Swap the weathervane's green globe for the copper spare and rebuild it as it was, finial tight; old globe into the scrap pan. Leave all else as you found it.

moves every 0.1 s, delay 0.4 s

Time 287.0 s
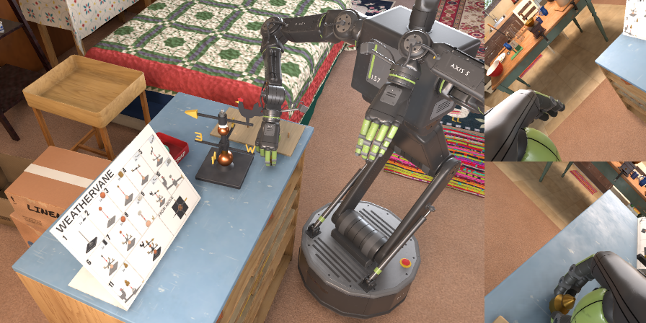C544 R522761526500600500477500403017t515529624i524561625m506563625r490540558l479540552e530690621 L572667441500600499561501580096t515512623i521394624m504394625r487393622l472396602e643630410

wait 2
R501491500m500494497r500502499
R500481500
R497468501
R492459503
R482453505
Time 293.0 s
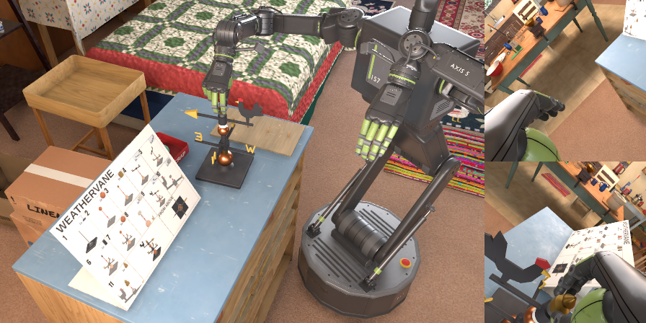C544 R482700519497600496458495409017t515530624i524560625m506563625r490543556l478542551e518675611 L572667441500600499561501580096t515512623i521394624m504394625r487393622l472396602e643630410

R501499500500512500500
hold
hold
R500501501501500497500t501510498i499495499m500495498
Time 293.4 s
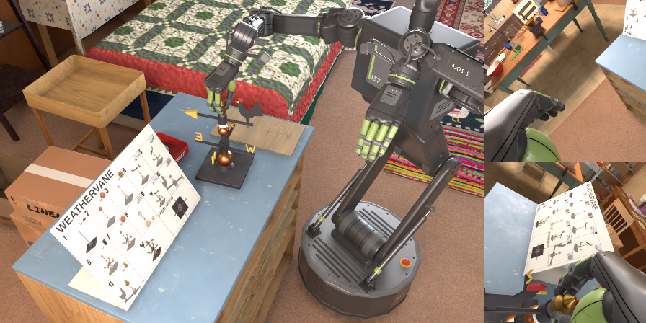C544 R482700519495600498424495435017t515530624i524560625m506563625r490543556l478542551e516675608 L572667441500600499561501580096t515512623i521394624m504394625r487393622l472396602e643630410

R500502501502500495500t500503499i500498499m500498499
R500502502t500499500i500501500m500501500
R500502502t500497500i500503500m500503500
Rt500495500i500505500m500505500
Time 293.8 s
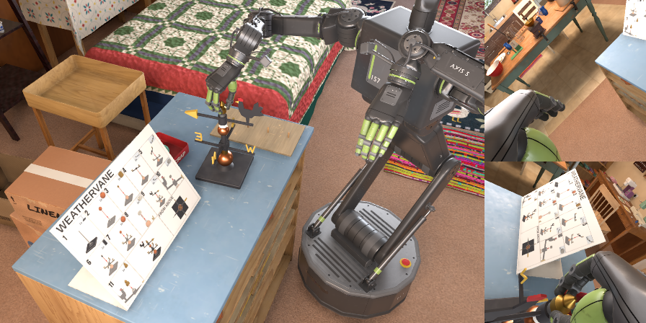C544 R481700519495600498420495440017t516530624i523561625m506563625r490543556l478542551e516675607 L572667441500600499561501580096t515512623i521394624m504394625r487393622l472396602e643630410

R499500503t499494500i500509500m500507500r500498504l500500503
R496499507t499496500i500509500m500505501r500499504l500499503
R493498509t499499500i500505500m501502501r500498507l501498506
R489498504500499500500i500501500
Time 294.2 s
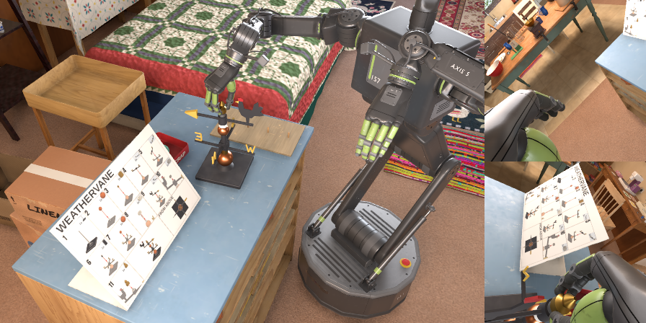C544 R481700519499600500420499440022t516527624i524563625m506565624r490543556l478542551e516675606 L572667441500600499561501580096t515512623i521394624m504394625r487393622l472396602e643630410

R488498497500497500500i500499500r500500504l500500503
R494499491500497500500i500499500r500500502l500500502
R502499489500497500500r500500502l500500502
R509499489500497501500l501499502
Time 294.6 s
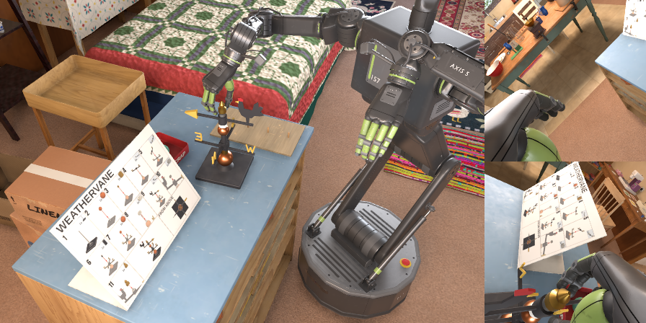C544 R479701522500600500420500440033t515523624i524572625m506570625r490541561l479540556e516675608 L572667441500600499561501580096t515512623i521394624m504394625r487393622l472396602e643630410

R513498488500497501500
R514499486500497500500t507502501r500499501
R514499484499497500500t509505501
R515499490499498500500t511509500
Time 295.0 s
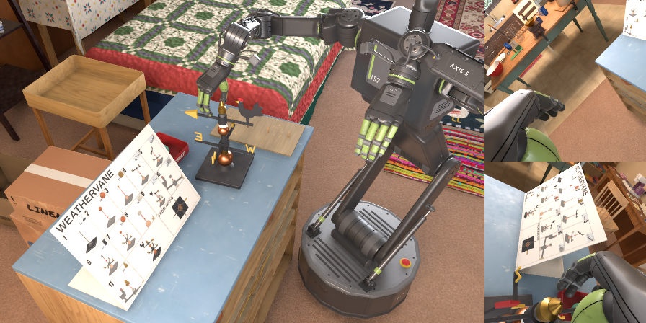C544 R476701520500600500422500437033t512522624i524571625m507570625r490541564l478540558e515676605 L572667441500600499561501580096t515512623i521394624m504394625r487393622l472396602e643630410

R516499501500498500500t507511499
R516499511500497500500t501503499
R514499516500497500500t497499500
R507499516500497500500
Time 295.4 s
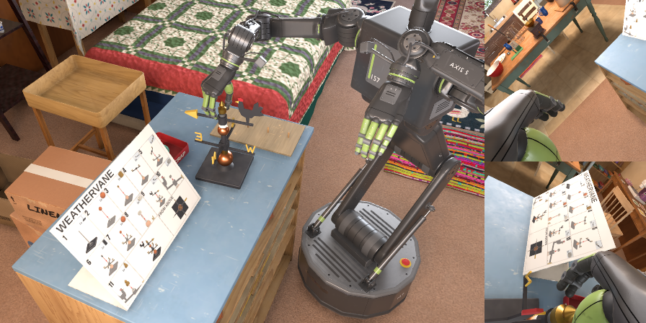C544 R480701515500600500425500433039t512516625i524571625m507570625r490540566l479539560e514676602 L572667442500600499561501580096t515512623i521394624m504394625r487393622l472396602e643631410

R499499513500497500500
R492500512500498500500t499499500e505494512
R488500513500498500500m498493498
R488500515501498500500m498491497
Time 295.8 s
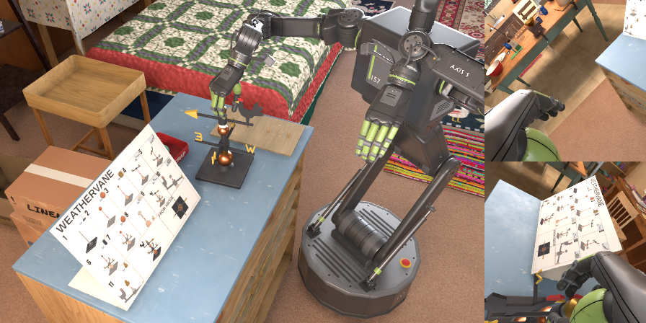C544 R486701517500600500428499431030t518525624i524571625m507570625r490540566l479539560e516676606 L572667441500600500561500580096t515512623i521394624m504394625r487393622l472396602e643630410

R489500515501498500500m498489497
R488500508501498500500i498494499m499491497
R486499499500498500500i498490499m500497499
R486499489500498500500i498490499m501502501
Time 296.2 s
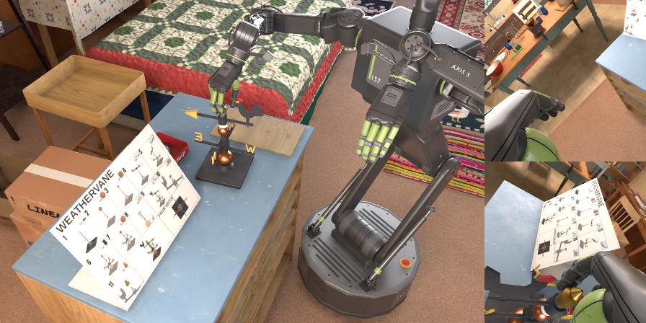C544 R484700522499600499432499427036t515524624i525573626m507576627r490540566l479539560e518674612 L572667441500600500560501580096t515512623i521394624m504394625r487393622l472396602e643630410

R489499484500497500500i500496500m501504502
R497499484500497500500i500501500
R505499488500498501500
R511499491500498501500
